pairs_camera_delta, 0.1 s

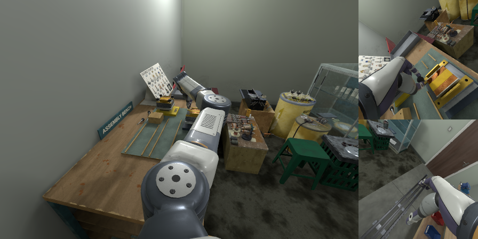R 570 250 130, 0 85 52, 99 -6 10, 96, tips 15 -12 123, 21 106 124, 4 106 125, -13 107 122, -28 104 102. L 64 -93 947, -2 82 58, -39 52 -75, 6, tips 15 -31 124, 15 -61 125, 6 -45 63, -10 -42 56, -22 -42 51. Base. Head 83 31. Camera 553, 0 -85 -52

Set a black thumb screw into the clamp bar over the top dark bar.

R: position x=+0 y=+0 z=+0 | L: position x=+0 y=+3 z=+3 grip=-6 thumb thumb_x=+1 thumb_y=-12 thumb_z=-3 index index_x=+2 index_y=+13 index_z=-4 middle middle_x=+0 middle_y=+0 middle_z=+0 ring ring_x=+0 ring_y=+0 ring_z=+0 little little_x=+1 little_y=+0 little_z=+0 | base forward=+0 left=+0 turn_left=+0.0
